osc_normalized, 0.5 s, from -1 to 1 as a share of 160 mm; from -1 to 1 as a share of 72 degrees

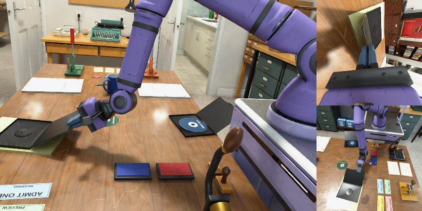R 904 -250 86, 85 -13 -50, 50 -8 86, 3. Camera 769 551 499, -16 -91 -38, -99 13 10

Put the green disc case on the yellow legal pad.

[-0.001, -0.002, -0.003, -0.005, 0.003, -0.001, 0.40]
